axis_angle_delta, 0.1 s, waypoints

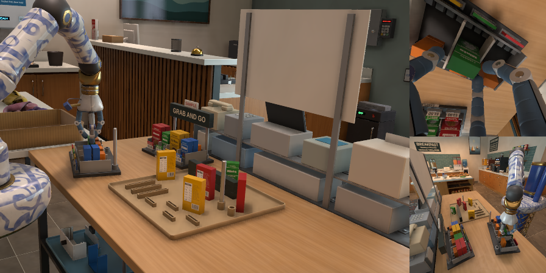R 463 349 96, 0 3 -100, 26 97 3, 44, tips 0 -58 147, 14 8 147, -14 8 147. Base. Camera -60 -1055 491, 57 78 -25, 81 -58 5

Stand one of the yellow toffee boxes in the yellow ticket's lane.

position: 0.0 0.0 3.0; gripper: 4.4; thumb: 0.0 0.0 0.0; index: 0.0 0.0 0.0; middle: 0.0 0.0 0.0
base: 0.1 0.0 0.0
